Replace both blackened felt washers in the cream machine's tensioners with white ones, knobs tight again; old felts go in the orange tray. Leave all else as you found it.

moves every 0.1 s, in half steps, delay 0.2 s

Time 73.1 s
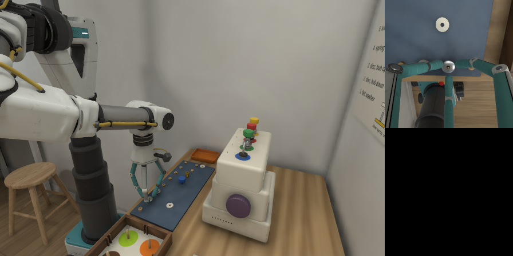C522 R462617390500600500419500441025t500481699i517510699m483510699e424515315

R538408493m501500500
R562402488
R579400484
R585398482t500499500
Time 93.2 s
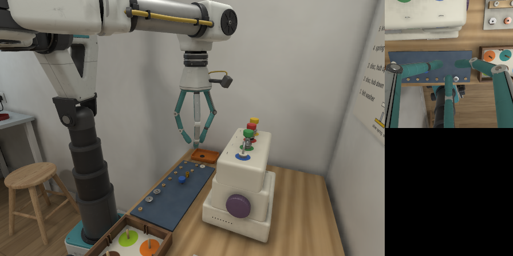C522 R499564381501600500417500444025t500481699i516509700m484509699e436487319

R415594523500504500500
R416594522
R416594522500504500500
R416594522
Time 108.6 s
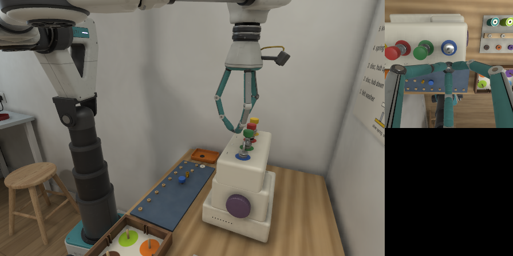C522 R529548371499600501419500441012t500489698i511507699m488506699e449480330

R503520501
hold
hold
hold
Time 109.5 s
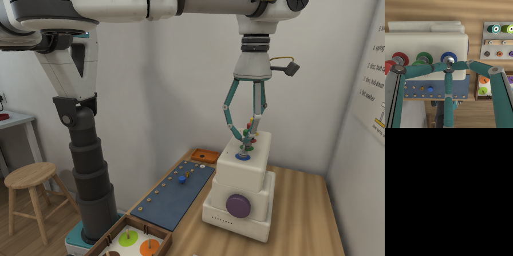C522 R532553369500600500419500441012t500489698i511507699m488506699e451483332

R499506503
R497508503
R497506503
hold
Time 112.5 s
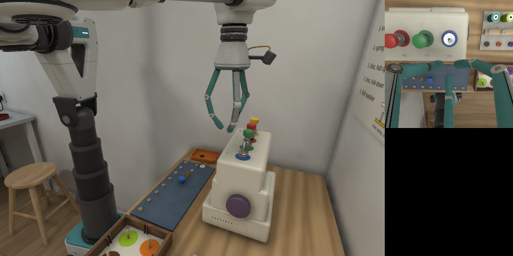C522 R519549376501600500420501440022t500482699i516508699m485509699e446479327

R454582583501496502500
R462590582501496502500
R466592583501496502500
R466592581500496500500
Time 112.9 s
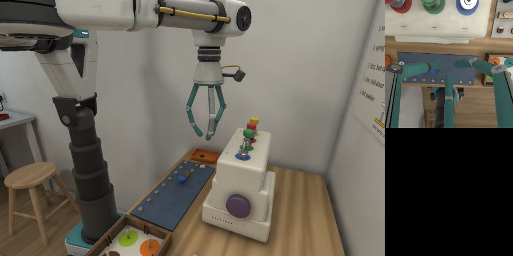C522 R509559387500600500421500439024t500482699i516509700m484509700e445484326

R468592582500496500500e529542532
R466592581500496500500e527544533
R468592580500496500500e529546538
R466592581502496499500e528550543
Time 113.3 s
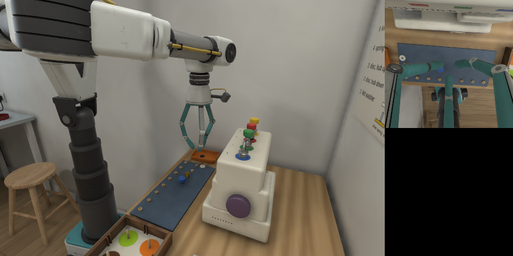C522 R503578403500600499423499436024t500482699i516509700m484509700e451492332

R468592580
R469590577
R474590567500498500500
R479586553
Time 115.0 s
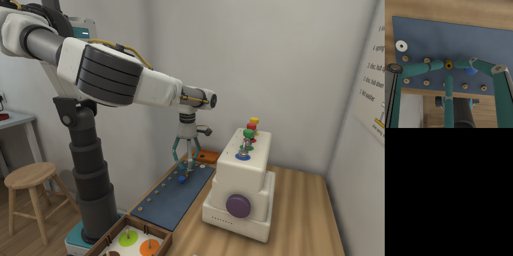C522 R494614426500600500425500434024t500482699i516509700m484509700e460513349

hold
R499506503
hold
Rt500502500i498499500m503499500
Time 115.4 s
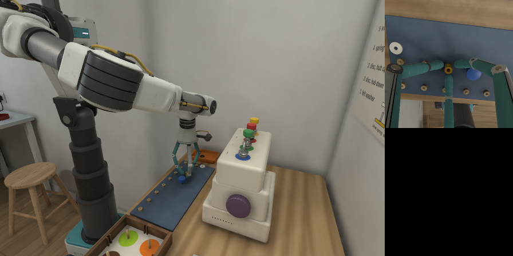C522 R494619426500600500425500434024t500482699i516509700m484509700e459516350

Rt500504500i496498500m504497500
Rt500504500i496497500m504497500
Rt500504500i496497500m504497500
Rt500504500i496497500m505498500
Rt500504500i496498500m504498500
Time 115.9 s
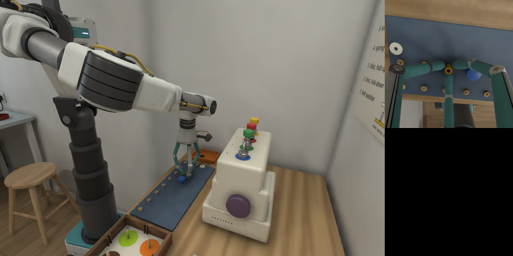C522 R494619426500600500425500434016t500486699i513507700m488507700e459516350

Rt500501500i498499499m503499499
Rt500505498i493496497m508495497
Rt500507497i490495495m510494495
Ri491495496
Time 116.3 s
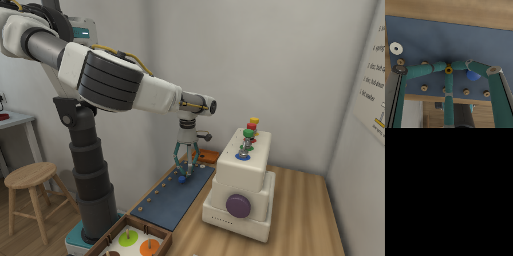C522 R494619426500600500425500434011t500488700i510506700m490506700e459516350

hold
Rt500504498i495496498m506496497
hold
hold
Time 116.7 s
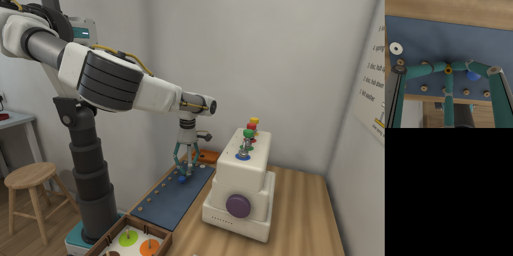C522 R494619426500600500425500434009t500488699i509505699m491505699e459516350

R499472503t500505499
R498444501
R501420496
R503414486
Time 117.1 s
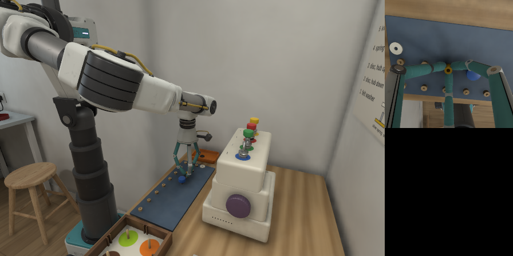C522 R494619426500600500425500434009t500488698i509505699m491505699e459515350

R515406465m505495498
R522402443500502500500
R529398428
R529398421
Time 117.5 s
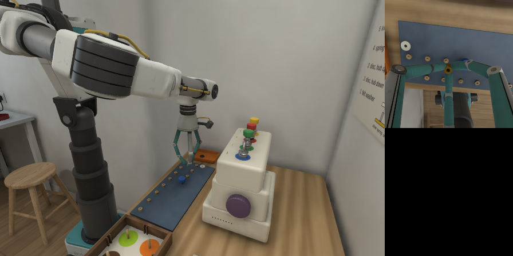C522 R495603423500600500425500434009t500488699i509505699m491505699e459507345

R531398421500502500500e466440447
R531398421498504501500
R531398421498506501500
R531398423
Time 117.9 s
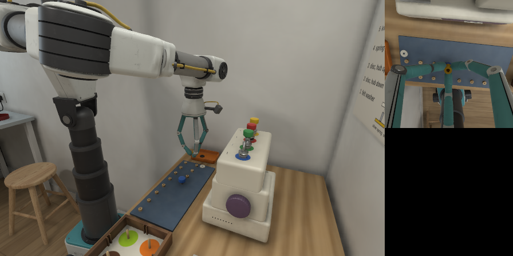C522 R500585409500600500424501435009t500488699i509505699m490505699e453497335

R531398423500504500500
R532398420500504500500t500506498i496496498m506496498
R537400420500504500500
R543408420498504501500
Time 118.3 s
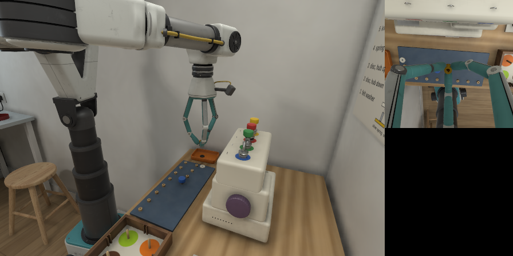C522 R506568395500600500422500437009t500488699i509505699m490505699e448488328

R562422426498504501500
R581442430498504501500
R593468440
R594490453499504498500
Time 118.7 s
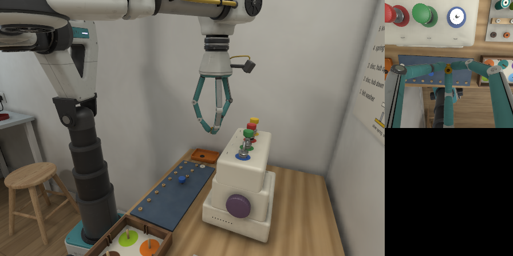C522 R513553382500600500421500439009t500488699i510505699m490505699e444482325

R568514471t500506498i494495498m507495497
R539528484t500507498i493494497m508494497
R513528495497500499500t500506498i494495498m507495498
R502518499i495496498m505496498
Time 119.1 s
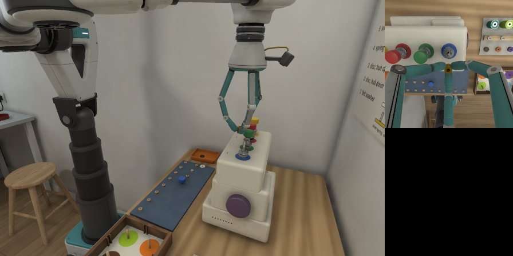C522 R530548371499600501419500441009t500488699i510505699m491505699e450481332

R499508503
hold
hold
hold
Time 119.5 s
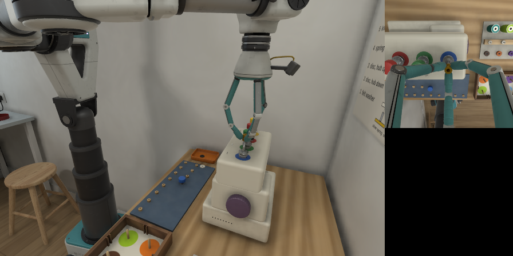C522 R532553369500600500419500441009t500488699i510505699m491505699e451483332

R497500503
R497502503
R497504503
R497508503
hold
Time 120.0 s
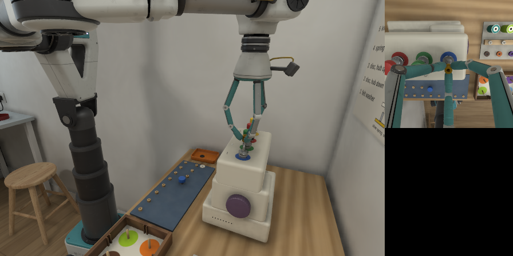C522 R532553369500600500419500441009t500488699i510505699m491505699e451483332

R497504503
hold
hold
hold
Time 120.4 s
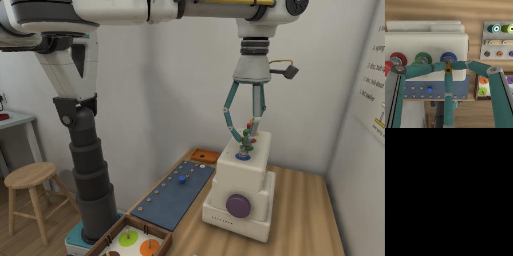C522 R532555369500600500419500441009t500488699i510505699m491505699e451483332

R499508503
R499518503
R499524503
R499524503t500504499i496497499m504496498
R497516503t500501500i499499500m501499500
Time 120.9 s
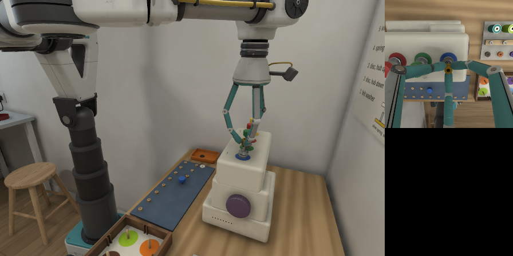C522 R532556369500600500419500441009t500488699i510505699m491505699e451484332

Rt500499500i501500500m499500500
Rt500499500i501501500m499501500
Rt500498500i502501500m498501500
Rt500498500i502501500m498501500
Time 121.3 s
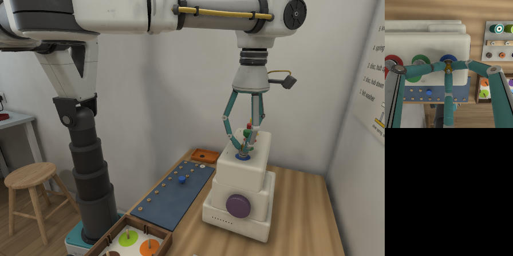C522 R532560369500600500419500441011t500487699i511505699m490505700e451486332

Rt500496500i504502500m496502500
Ri503503500m496503500
Ri503502500
hold
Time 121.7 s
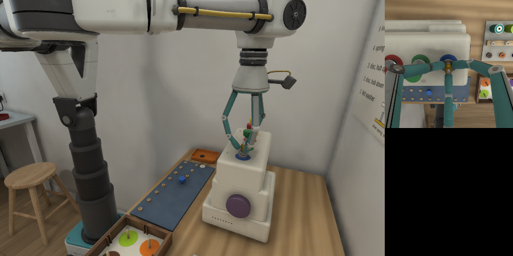C522 R532560369500600500419500441017t500484699i513506699m487507700e451486332

Ri501501500
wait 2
R499486503
R499472503
R499456503e500476500
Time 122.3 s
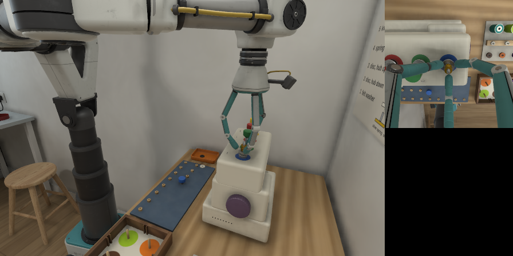C522 R532560369500600500419500441023t500482699i516509700m484509700e451486332

R497450503
R489446506
R479448512t500497500i502501500m497502500
R449464525t500494500i505503500m495503500
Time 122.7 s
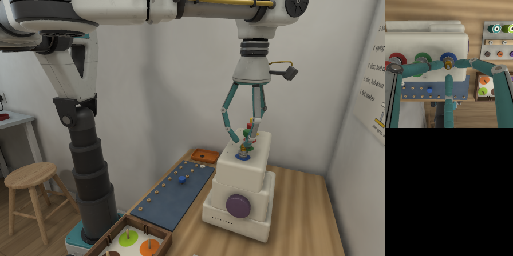C522 R532554369500600500419500441024t500482699i516509700m484509700e451482332

R420484538
R400512554
R400536564
R414564572
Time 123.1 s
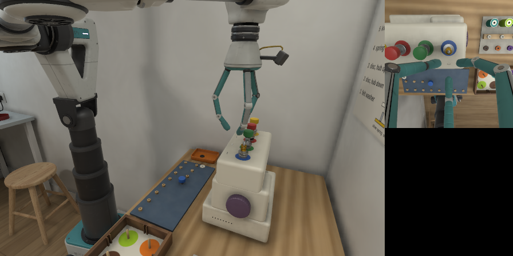C522 R525548373500600500419500441033t500477699i520512700m480511700e447479329

R431584574
R444596574
R450602572
R452604573e516546515
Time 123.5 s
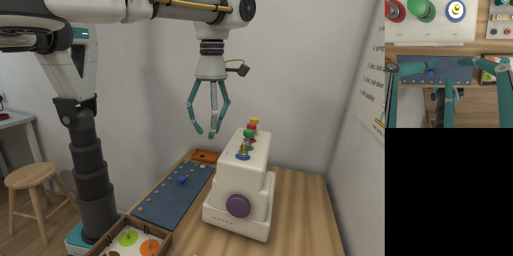C522 R510555383501600499419500441035t500476699i521512700m479512700e444484325

R454604572e517546517
R456604572e518550521
R454604572e520554525
R454604572e522556530
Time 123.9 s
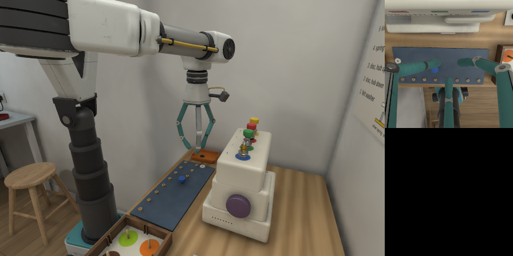C522 R501576397500600499419500441035t500476699i521512700m479512700e447492328

R453604570e521558533
R461602561e519556534
R469596548
R481574530
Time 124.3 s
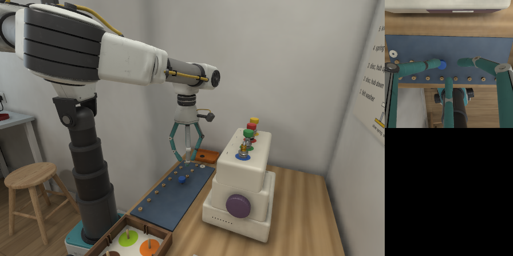C522 R493595409500600499419500441035t500476699i521512700m479512700e452501334

R489550517
R496524506
R497510503
hold
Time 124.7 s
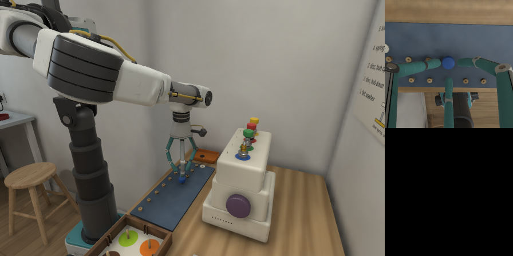C522 R489610416500600500419499441035t500476699i521512700m479512700e454510339

hold
hold
R500514500
R500532500
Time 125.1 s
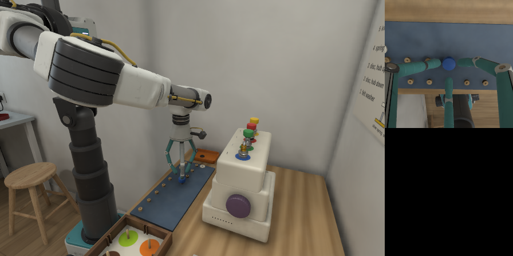C522 R489611416500600500419500441035t500476699i521512700m479512700e454510339

R501538502
R499532503
R499518503
hold
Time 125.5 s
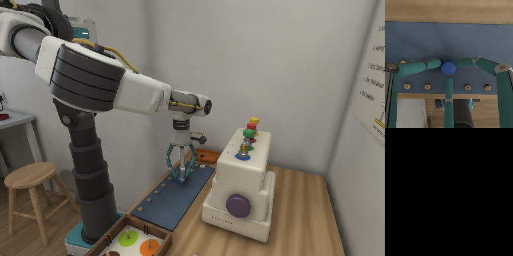C522 R489616415500600500419500441035t500476699i521512700m479512700e454513340

hold
Rt500502500i497499500m503498500
Rt500504500i495497500m505497500
hold
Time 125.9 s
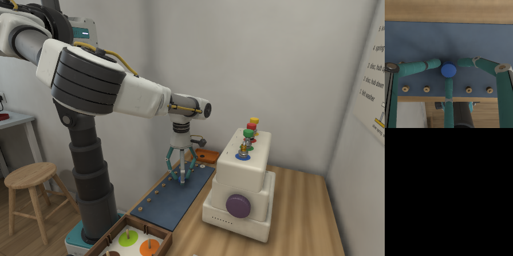C522 R489618416500600500419500441035t500476699i521512700m479512700e454514341

Rt500504500i496497500m505497500
Rt500504500i496498500
Rt500499500i499500499m501499499
Rt500504498i492496497m508496497
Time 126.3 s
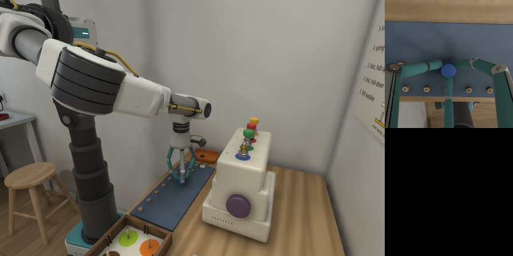C522 R489618416500600500419500441025t500480699i517509700m484509700e454514341

Rt500510497i486492495m514492495
Rt500514495i483490493m518490493
Rt500513496i483491494
Rm518490493
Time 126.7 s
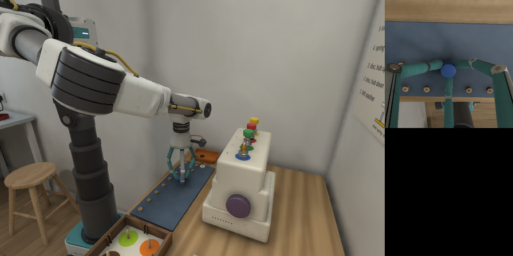C522 R489618416500600500419500441022t500482699i515508699m485508699e454514341

Rt500511497
Rm518489493
hold
R499494503
R499470503
R501444502
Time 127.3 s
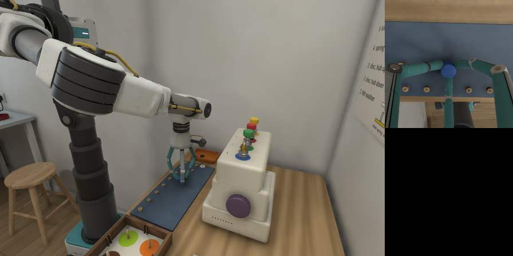C522 R489618416500600500419500441021t500482698i515508699m485508699e454514341

R501422497
R505416490500498500500
R518406472500486500500
R528400456500472500500
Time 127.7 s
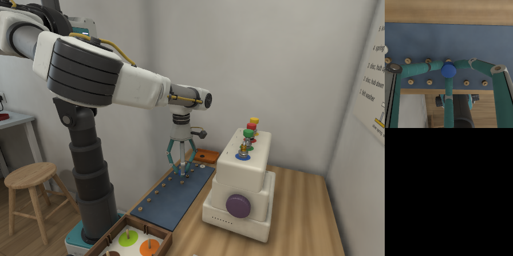C522 R489609415500600500419500441021t500482698i515508699m485508699e454510339

R536396442500448500500
R539396437500428500500
R541396436500408500500
R541396436498396501500e476438470
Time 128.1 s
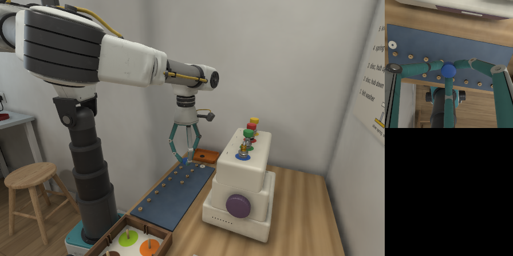C522 R495591407501600500434501425021t500482698i515508699m485508699e451501333

R541396438498384501500
R541398436498378501500
R539398439500374500500
R541398436500372500500
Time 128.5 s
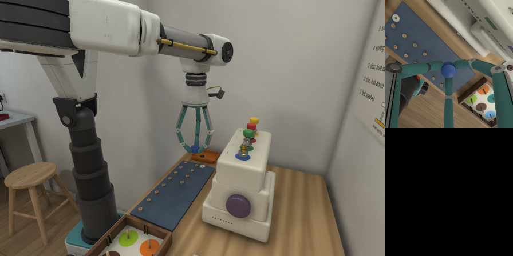C522 R502573395500600500492500400021t500482698i515508699m485508699e447490327

R547400436500372500500
R556408437498374501500i483492494
R573426439498382501500
R587448440498390501500e524480525
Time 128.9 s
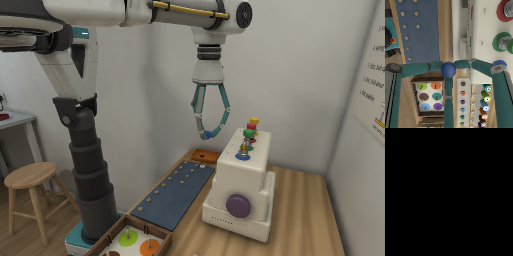C522 R509558385500600501556500417021t500482698i515508699m485508699e443483324

R594472449500402500500
R589492457499416498500
R562514473499442498500
R535528485499466498500
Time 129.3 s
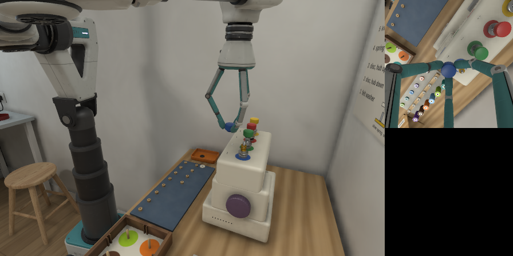C522 R523547373499600501596501472021t500482698i514508699m485508699e447479328

R513526495
R503518501
hold
R497502503497500499500
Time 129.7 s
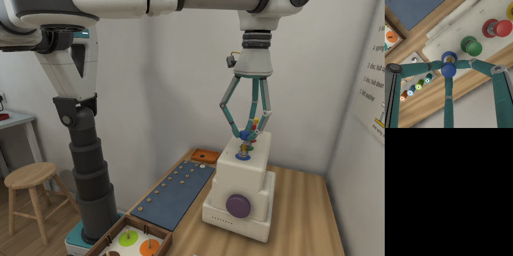C522 R532552369499600501600501499021t500482698i514508699m485508699e451481332

hold
hold
hold
hold
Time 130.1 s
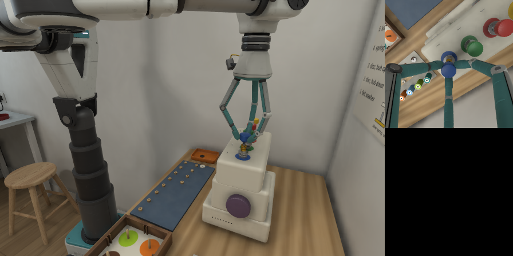C522 R532553369500600500600500499021t500482698i514508699m485508699e451482332

hold
R498500505
R498502507
R498506505
R499506504
R499504503
hold
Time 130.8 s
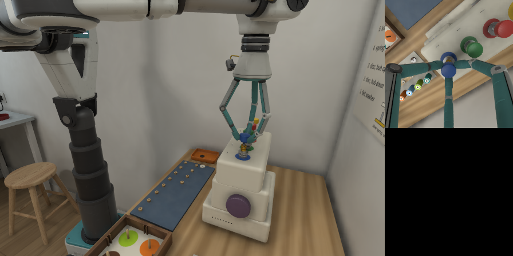C522 R532553370500600500600500499021t500482698i514508699m485508699e451482333

hold
hold
R497500503
R499502503500506500500
R499502503500544500500
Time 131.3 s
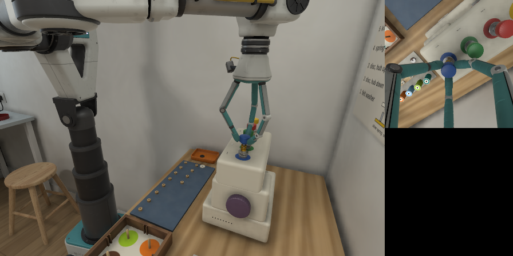C522 R532554370500600500600500499021t500482698i514508699m485508699e451483333

R499500503500586500500
R499498503500616500500i483493494m519489492
R499498503500626500500
R499498503500630500500
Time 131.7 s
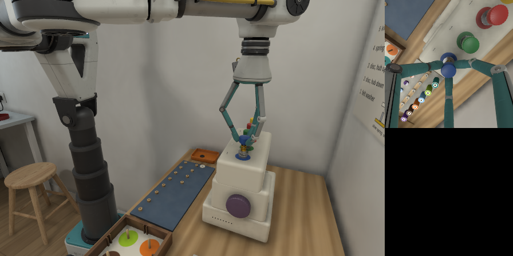C522 R532555370500600500594500467021t500482698i515508699m485508699e451483333

R499498503500630500500e497496497
R499498503500630500500
R499498503499630498500
R499498503500630500500
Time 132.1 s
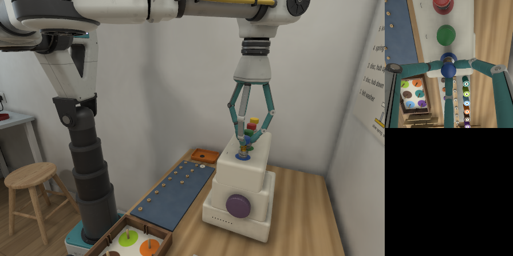C522 R532555369500600500552500414021t500482698i515508699m486509699e451483333

R499498503500630500500
R499498503500630500500
R497498503500630500500
R497498503498630501500
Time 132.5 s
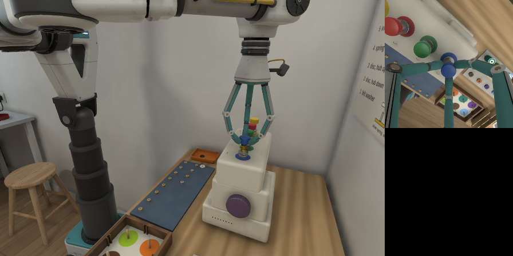C522 R532555369500600500475500403021t500482698i515508699m486509699e451482332

R499498503500630500500e501496502
R499498503498630501500i482494494m518488493
R497498503500630500500
R497498503500630500500
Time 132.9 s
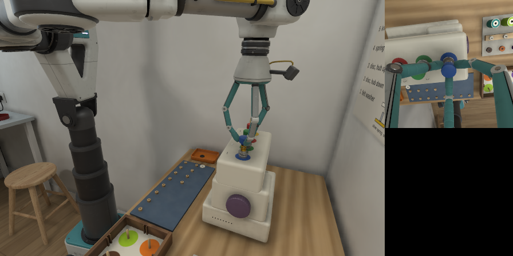C522 R532555369500600500409500459021t500483698i515508699m486509699e451482332

R497498503500630500500
R497498503498630501500
R499498503498630501500
R499498503500630500500e501492502
